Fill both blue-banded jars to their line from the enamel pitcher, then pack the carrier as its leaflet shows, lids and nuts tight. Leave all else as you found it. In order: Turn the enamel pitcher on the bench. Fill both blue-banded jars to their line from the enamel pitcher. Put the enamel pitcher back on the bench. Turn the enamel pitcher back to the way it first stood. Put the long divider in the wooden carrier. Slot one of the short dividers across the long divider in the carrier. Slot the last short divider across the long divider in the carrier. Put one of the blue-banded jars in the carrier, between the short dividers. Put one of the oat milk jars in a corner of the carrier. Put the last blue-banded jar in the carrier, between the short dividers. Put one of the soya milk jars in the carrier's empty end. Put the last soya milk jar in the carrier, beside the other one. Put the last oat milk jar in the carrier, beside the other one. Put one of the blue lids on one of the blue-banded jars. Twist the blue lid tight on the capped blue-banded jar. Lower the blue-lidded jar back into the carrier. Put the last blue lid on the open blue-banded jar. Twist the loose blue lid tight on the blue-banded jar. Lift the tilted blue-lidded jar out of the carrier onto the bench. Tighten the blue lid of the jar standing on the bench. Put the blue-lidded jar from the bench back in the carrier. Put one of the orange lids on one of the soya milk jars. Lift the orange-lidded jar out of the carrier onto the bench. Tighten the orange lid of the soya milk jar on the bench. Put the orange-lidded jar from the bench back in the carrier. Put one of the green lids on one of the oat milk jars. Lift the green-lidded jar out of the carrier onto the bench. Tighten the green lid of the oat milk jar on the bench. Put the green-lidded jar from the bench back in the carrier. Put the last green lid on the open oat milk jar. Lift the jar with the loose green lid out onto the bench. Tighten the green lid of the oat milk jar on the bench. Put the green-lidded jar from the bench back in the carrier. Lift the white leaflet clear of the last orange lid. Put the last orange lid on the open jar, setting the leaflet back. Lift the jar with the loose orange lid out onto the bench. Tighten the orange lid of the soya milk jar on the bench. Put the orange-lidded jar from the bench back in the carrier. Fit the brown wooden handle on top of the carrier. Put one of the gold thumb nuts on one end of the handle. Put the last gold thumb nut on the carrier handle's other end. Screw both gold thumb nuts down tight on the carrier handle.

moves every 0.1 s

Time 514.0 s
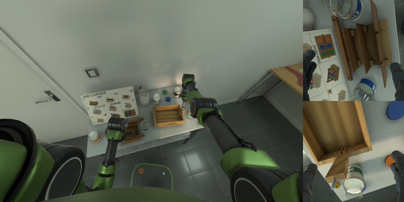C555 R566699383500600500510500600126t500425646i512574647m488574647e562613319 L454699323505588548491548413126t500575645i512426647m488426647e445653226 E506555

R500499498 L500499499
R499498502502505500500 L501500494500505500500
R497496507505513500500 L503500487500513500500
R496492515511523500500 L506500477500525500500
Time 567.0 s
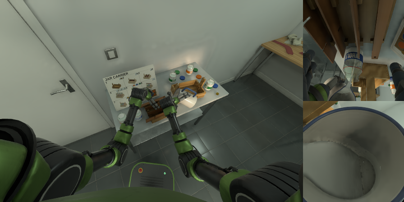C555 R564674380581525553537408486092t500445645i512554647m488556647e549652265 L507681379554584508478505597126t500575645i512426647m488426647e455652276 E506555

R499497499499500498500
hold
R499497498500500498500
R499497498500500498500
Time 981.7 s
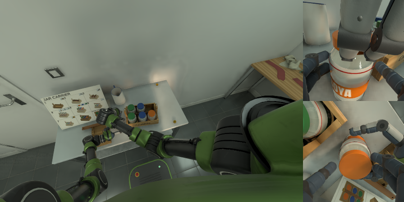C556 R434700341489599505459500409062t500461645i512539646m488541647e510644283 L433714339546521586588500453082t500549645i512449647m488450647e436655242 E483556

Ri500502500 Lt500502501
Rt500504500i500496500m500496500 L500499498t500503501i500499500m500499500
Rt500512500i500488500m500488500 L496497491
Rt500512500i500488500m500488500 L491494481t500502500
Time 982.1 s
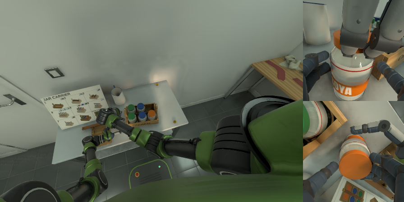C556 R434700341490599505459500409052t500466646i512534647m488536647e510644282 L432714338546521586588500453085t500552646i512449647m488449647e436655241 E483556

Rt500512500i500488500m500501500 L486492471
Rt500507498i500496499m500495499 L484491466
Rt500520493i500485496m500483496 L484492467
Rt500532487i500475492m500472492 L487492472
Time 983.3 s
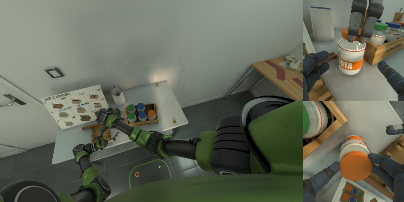C556 R434700341490599504459500409047t500470644i512533646m488536646e510644283 L424710324546521586588500453086t500552646i512449647m488449647e440656234 E483556

R501497500
hold
hold
R502497499
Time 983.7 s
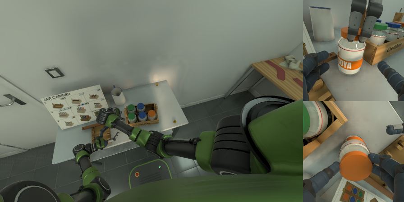C556 R434700341490599504459500409047t500470644i512533646m488536647e510644283 L425710324546521586588500453086t500552646i512449647m488449647e440656234 E483556

R502492499
R502482499
R501472503501500501500
R501464510502499502500
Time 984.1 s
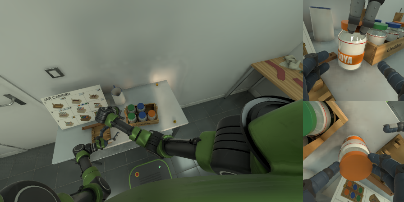C556 R434694342489599505459500409047t500470644i512533646m488536647e510644283 L425710324546521586588500453086t500552646i512449647m488449647e440656234 E483556

R501457522503499503500
R500450536505498505500
R501447547506497506500
R504448554507496506500
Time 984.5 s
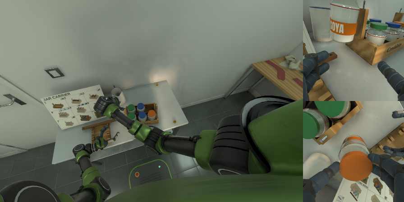C556 R434679354484598510462503408047t500470644i512533646m488536647e509642287 L425710324546521586588500453086t500552646i512449647m488449647e440656234 E483556

R513451554507496503500
R526454551506497499500
R541460541505497496500
R556467529503498492500
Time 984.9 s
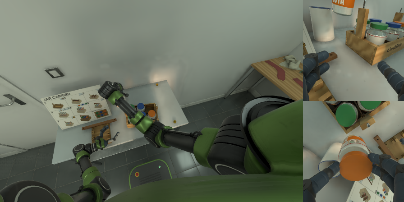C556 R443664371484598515466509407047t500470644i512533646m488536647e509639294 L425710323546521586588500453086t500552646i512449647m488449647e440656234 E483556

R567475518500499491500
R573483511498500492500
R575491507496500495500
R576498505495501498500
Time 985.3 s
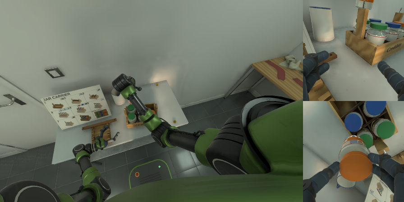C556 R467659376492599513467509406047t500470644i512533646m488536647e517643295 L424710324546521586588500453086t500552646i512449647m488449647e440656234 E483556

R577503504494502500500
R577508503494503501500t500532487
R569514501495503502500
R556520500496503502500
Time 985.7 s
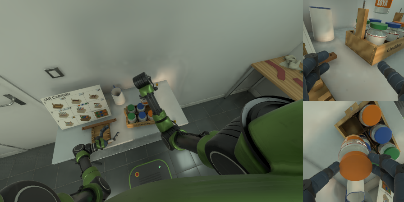C556 R492663377491599506464503407047t500470644i512533646m488536647e530648293 L424710323546521586588500453086t500552646i512449647m488449647e440656234 E483556

R537526499497503502500
R520532499
R507534499
R501532499
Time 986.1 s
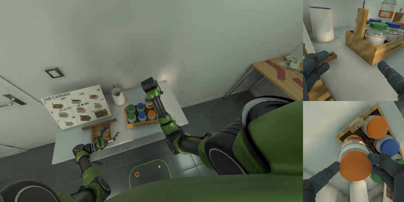C556 R499674377490599504462500408047t500470644i512533646m488536647e536651288 L424710324546521586588500453086t500552646i512449647m488449647e440656234 E483556

R500523499
R501513498
hold
hold
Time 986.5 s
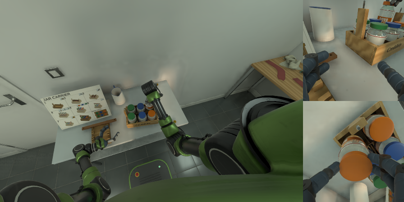C556 R499680377490599504462500408047t500470644i512533646m488536647e537652286 L424710324546521586588500453086t500552646i512449647m488449647e440656234 E483556

hold
hold
hold
R500498499500500501500
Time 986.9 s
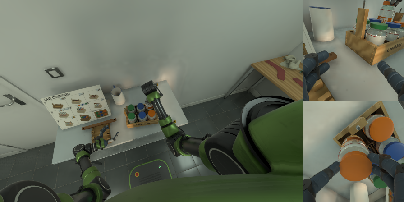C556 R499679377490599504462500408047t500470644i512533646m488536647e537652286 L424710324546521586588500453086t500552646i512449647m488449647e440656234 E483556

hold
R500498499
hold
hold
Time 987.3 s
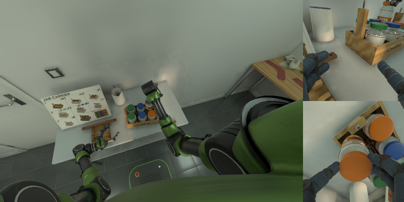C556 R498680377489599504462500408047t500470644i512533646m488536647e537652286 L424710324546521586588500453086t500552646i512449647m488449647e440656234 E483556

R503504499499499499500
R505510499497499498500
R505515499
R503515499
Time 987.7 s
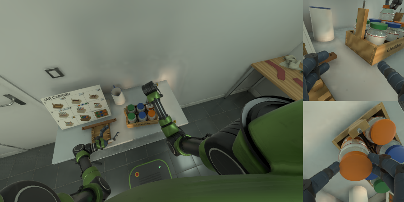C556 R499684377491600501463498407047t500470644i512533646m488536647e537651286 L424710324546521586588500453086t500552646i512449647m488449647e440656234 E483556

R501510499
R501504499
hold
hold
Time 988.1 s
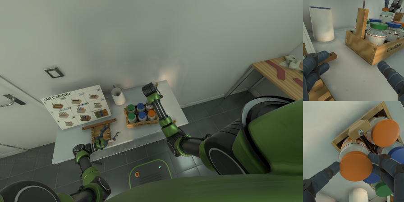C556 R500686377491600501463498407047t500470644i512533646m488536647e538652286 L424710324546521586588500453086t500552646i512449647m488449647e440656234 E483556

R501508499
R501519499
R501527499
R501528499
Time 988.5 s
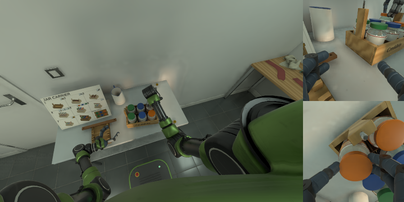C556 R500693377491600501463498407047t500470644i512533646m488536647e538652285 L424710324546521586588500453086t500552646i512449647m488449647e440656234 E483556

R501523499
R501518498t500524492i500478494m500475494
Rt500509498i500492499m500491499
R500503499t500499500i500501500m500501500
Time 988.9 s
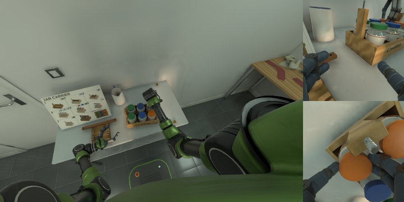C556 R500699377491600501463498407049t500469645i512533646m488536647e539652284 L424710324546521586588500453086t500552646i512449647m488449647e440656234 E483556

Rt500498500i500502500m500502500
Rt500498500i500503500m500503500
Rt500497500i500504500m500504500
Rt500492500i500506500m500506500
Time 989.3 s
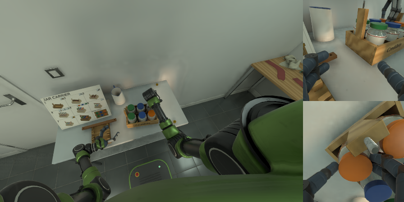C556 R499699377491600501463498407056t500465645i512537646m488540647e539652284 L424710324546521586588500453086t500552646i512449647m488449647e440656234 E483556

Rt500492501m500503500
Rt500495501i500503500m500499500
Ri500501500m500498500
R501498499
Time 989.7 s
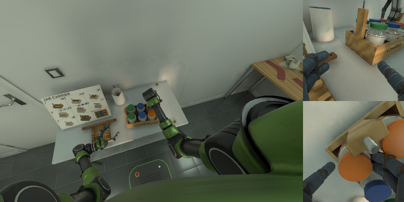C556 R499699377491600501463498407065t500459646i512541646m488541647e539652284 L424710324546521586588500453086t500552646i512449647m488449647e440656234 E483556

R501492499
R501484499
R501479499
R501479499
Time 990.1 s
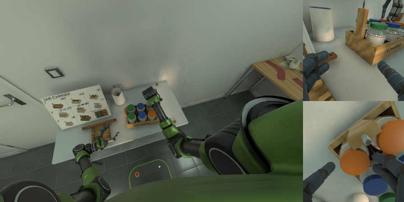C556 R500694377491600501463498407065t500459646i512541646m488541647e538652284 L424710324546521586588500453086t500552646i512449647m488449647e440656234 E483556

R501486499
R501492499
hold
hold
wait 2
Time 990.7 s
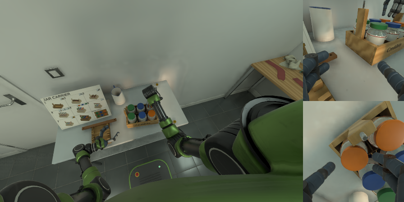C556 R500691377491600501463498407065t500459646i512541646m488541647e538652285 L424710324546521586588500453086t500552646i512449647m488449647e440656234 E483556

hold
R500490499
R500479499
R500462500
R500450499
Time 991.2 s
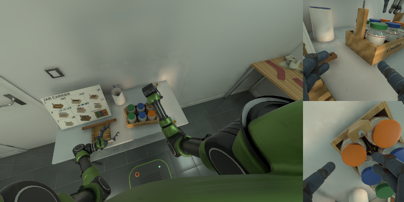C556 R499686377491600501463498407065t500459646i512541646m488541647e537652286 L424710324546521586588500453086t500552646i512449647m488449647e440656234 E483556

R500441500
R500441499
R501451499
R501464499
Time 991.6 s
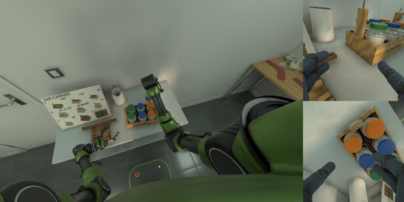C556 R499666377491600502463498407065t500459646i512541646m488541647e535650291 L424710324546521586588500453086t500552646i512449647m488449647e440656234 E483556

R501479499
hold
hold
hold
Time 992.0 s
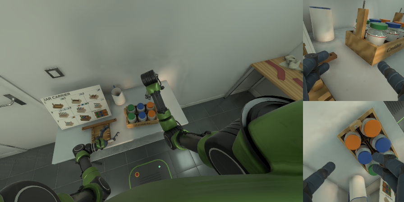C556 R499661377491600501463498407065t500459646i512541646m488541647e533649294 L424710324546521586588500453086t500552646i512449647m488449647e440656234 E483556

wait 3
R501500499
hold
hold
B500500503
B500499512
B501497526
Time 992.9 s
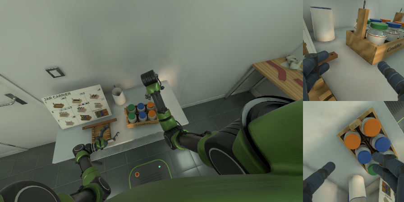C556 R499662377491600501463498407065t500459646i512541646m488541647e533649293 L424710324546521586588500453086t500552646i512449647m488449647e440656234 E483556

B501495540
B501494552
B501494562
B502493571
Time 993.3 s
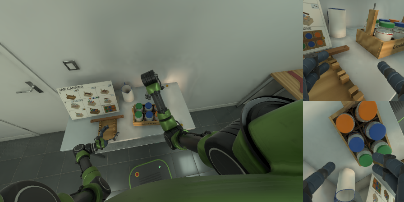C556 R499662377491600501463498407065t500459646i512541646m488541647e533649293 L424710324546521586588500453086t500552646i512449647m488449647e440656234 E483556

B502492577
B502492580
B502492579
B502492576
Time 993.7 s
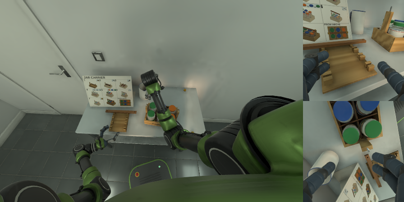C556 R499662377491600501463498407065t500459646i512541646m488541647e533649294 L424710324546521586588500453086t500552646i512449647m488449647e440656234 E483556

B502493571
B502494564
B501495554
B501495541
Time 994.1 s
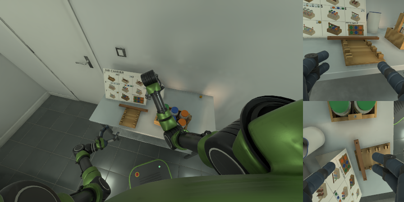C556 R499662377491600501463498407065t500459646i512541646m488541647e533649294 L424710324546521586588500453086t500552646i512449647m488449647e440656234 E483556

B500497527
R502499499500500500500 B500499513
hold
hold
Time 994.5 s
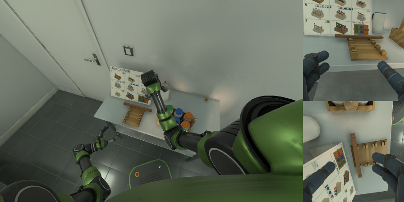C556 R499661377491600501463498407065t500459646i512541646m488541647e533649294 L424710324546521586588500453086t500552646i512449647m488449647e440656234 E483556

hold
hold
R501503499e500503501 L501502499e499503501
R501509499e500509501 L501509499e499510501
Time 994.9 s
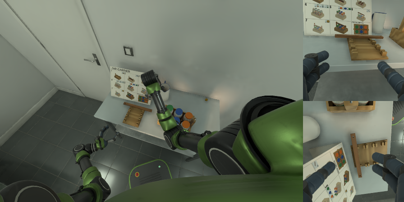C556 R500662377491600501463498407065t500459646i512541646m488541647e533648294 L424710324546521586588500453086t500552646i512449647m488449647e440655234 E483556

R501518499e500518500 L501518499e499518501
R501526499e500524500 L500526499e498524502
R501531499e501527499 L500531500e497526503
R501531499e501527499 L500531500e497526503
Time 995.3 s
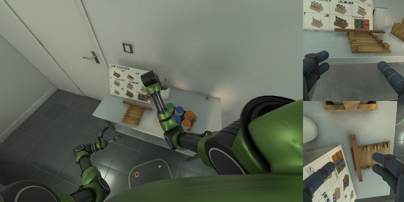C556 R500663377491600501463498407065t500459646i512541646m488541647e534648293 L424711324546521586588500453086t500552646i512449647m488449647e439654235 E483556

R501528499e500526500 L501528500e498526502
R501525499e499526501 L501524499e500526500
R501525499e499526501 L501525499e500526500
R500525499e499526501 L500525499e500526500
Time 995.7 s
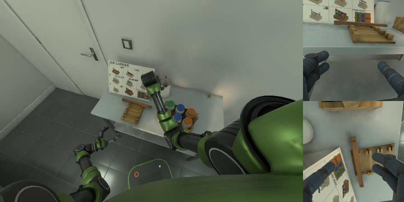C556 R500663377491600501463498407065t500459646i512541646m488541647e534648293 L424712324546521586588500453086t500552646i512449647m488449647e439654235 E483556

R500525499e499526501 L500526499e499526501
R500521499e499525502 L500521499e501526499
R501514499e498520503 L501514499e503522498
R501506499 L501506499
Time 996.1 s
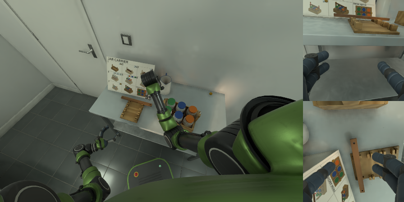C556 R500662377491600501463498407065t500459646i512541646m488541647e534648293 L424710324546521586588500453086t500552646i512449647m488449647e439655234 E483556

hold
hold
hold
hold
R491508502500499499500t500508500i500492500m500492500
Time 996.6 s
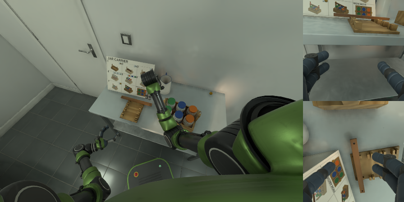C556 R500662377491600501463498407064t500459646i512540646m488540647e533649294 L424710324546521586588500453086t500552646i512449647m488449647e440656234 E483556

R479517505500499498500t500512500i500488500m500488500
R461531510500497497500t500504500i500497500m500497500
R447540513500497496500t500510498i500493499m500492499
R439547515500496495500t500504500i500497500m500496500
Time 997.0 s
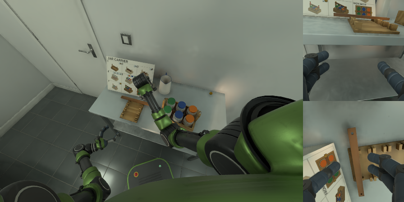C556 R486672381495600500465499406044t500470645i512531646m488531646e529647296 L424710324546521586588500453086t500552646i512449647m488449647e440656234 E483556

R439547515500496495500t500509498i500493499m500493499
R449540513500496496500t500520493i500483496m500483496
R462530509501497498500t500498500i500499500m500499500
R478517504t500493502m500504501
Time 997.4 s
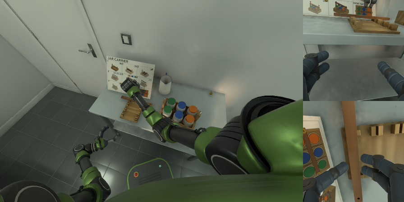C556 R470686385501600500469500405026t500479643i512523645m488522645e519641301 L425710323546521586588500453086t500552646i512449647m488449647e440656234 E483556

R491507501501499500500
Ri500503501
hold
hold
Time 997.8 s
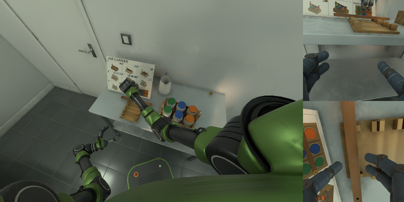C556 R468687385501600500470501405039t500471645i512528646m488528646e517640302 L424710324546521586588500453086t500552646i512449647m488449647e440656234 E483556

R501509500500500501500
R501519500t500503500i500497500m500497500
R501527500t500501500i500498500m500498500
R501526499t500504499i500497499m500497499
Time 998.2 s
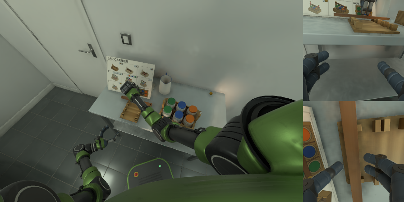C556 R468693386500600500470500405036t500473645i512526646m488526646e518640302 L424710324546521586588500453086t500552646i512449647m488449647e440656234 E483556

R501517499t500500501i500500501m500499500
Ri500500501
Rt500499501m500501501
Rt500504500i500495500m500497501
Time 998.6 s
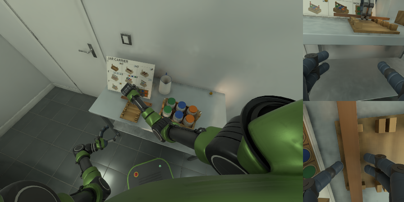C556 R468696385500600500470500405036t500473646i512526647m488526647e518640301 L424710324546521586588500453086t500552646i512449647m488449647e440656234 E483556

Rt500506499i500494499m500495500
Rt500506500i500494500
Rt500505500i500494500m500494500
Rt500505500i500495500m500495500
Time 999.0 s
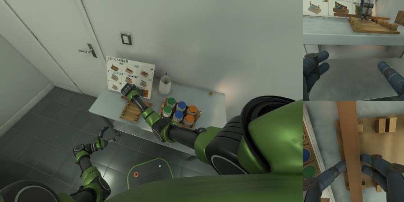C556 R468696385500600500470500405023t500480646i512519647m488520647e518640301 L424710324546521586588500453086t500552646i512449647m488449647e440656234 E483556

Rt500505500i500494500m500495500
Rt500501500i500498500m500499500
Rt500505498i500495498m500496498
Rt500510495i500491496m500492497
Rt500514494i500489495m500490496
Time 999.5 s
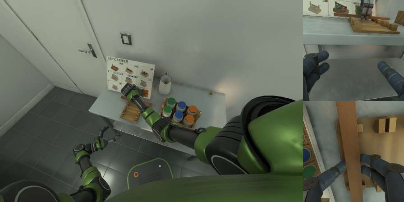C556 R468696385500600500470500405019t500481645i512518647m488518646e518640301 L424710324546521586588500453086t500552646i512449647m488449647e440656234 E483556

Ri500489496
hold
Rt500512496
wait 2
R502490500500500501500 L507490501502501500500
R505480502499500502500 L515480502505503499500
